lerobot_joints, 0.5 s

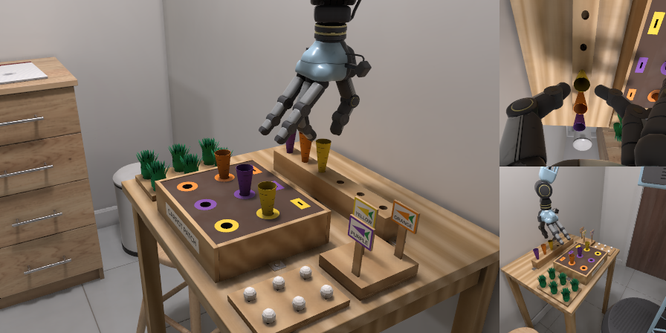R joints -12 67 20 98 -49 25 -125, 636 304 148, 0 0 -100, -98 -21 0, 40, tips 0 -33 176, 30 125 157, 0 31 178, -30 122 159. Torso joints 814. Camera 217 -503 472, 28 87 -42, 95 -31 0
{"j1.pos": -12.1, "j2.pos": 67.0, "j3.pos": 20.4, "j4.pos": 97.6, "j5.pos": -49.3, "j6.pos": 25.0, "j7.pos": -125.4, "grip.pos": 26, "thumb_x.pos": 0.0, "thumb_y.pos": -33.0, "thumb_z.pos": 175.6, "index_x.pos": 30.3, "index_y.pos": 124.7, "index_z.pos": 157.0, "middle_x.pos": 0.0, "middle_y.pos": 30.7, "middle_z.pos": 178.1, "ring_x.pos": -30.3, "ring_y.pos": 122.2, "ring_z.pos": 159.3, "t1.pos": 813.5}

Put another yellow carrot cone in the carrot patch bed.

{"j1.pos": -13.1, "j2.pos": 70.0, "j3.pos": 19.0, "j4.pos": 95.7, "j5.pos": -50.4, "j6.pos": 23.3, "j7.pos": -124.6, "grip.pos": 20, "thumb_x.pos": 0.0, "thumb_y.pos": -30.4, "thumb_z.pos": 175.1, "index_x.pos": 30.3, "index_y.pos": 122.5, "index_z.pos": 158.3, "middle_x.pos": 0.0, "middle_y.pos": 26.2, "middle_z.pos": 177.3, "ring_x.pos": -30.3, "ring_y.pos": 122.6, "ring_z.pos": 158.4, "t1.pos": 813.5}
